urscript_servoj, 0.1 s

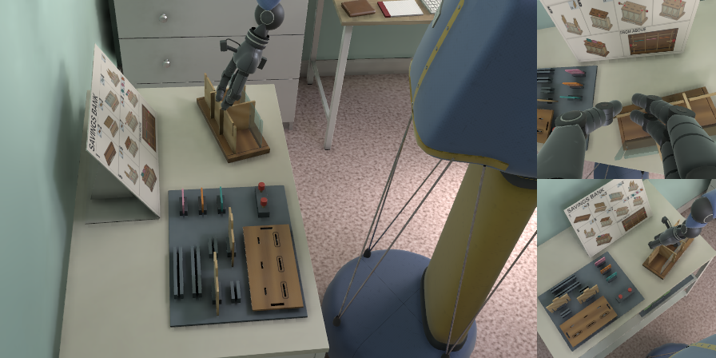R joints 101 39 -119 130 -47 -28 -109, 652 -69 979, 37 29 -88, 20 -95 -23, 14, tips 0 -19 176, 15 18 178, -15 17 178. Torso joints 793. Camera 466 1281 2110, 3 -69 -73, -99 -10 6
servoj([1.7687, 0.6873, -2.0842, 2.2702, -0.8198, -0.4872, -1.8937])
rq_move(232)
set_thumb([0.000, -0.019, 0.176])
set_index([0.015, 0.018, 0.178])
set_middle([-0.015, 0.017, 0.178])
set_torso([0.793])

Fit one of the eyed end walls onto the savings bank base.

servoj([1.7356, 0.6340, -2.0340, 2.2553, -0.8004, -0.4715, -1.6983])
rq_move(233)
set_thumb([0.000, -0.018, 0.176])
set_middle([-0.015, 0.016, 0.178])
